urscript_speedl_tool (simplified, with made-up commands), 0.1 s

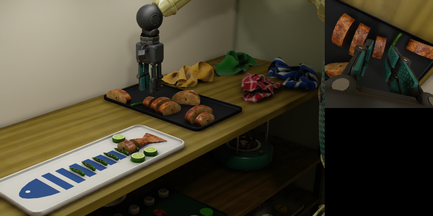R -41 578 1709, 0 100 -1, -81 1 59, 33. Base. Camera 656, 0 36 93, 100 0 0

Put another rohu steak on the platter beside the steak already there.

speedl(in_tool([-0.003, 0.004, 0.003, 0.02, -0.01, -0.04]), a=5)
rq_move(178)
set_base([0.000, 0.000, 0.00])
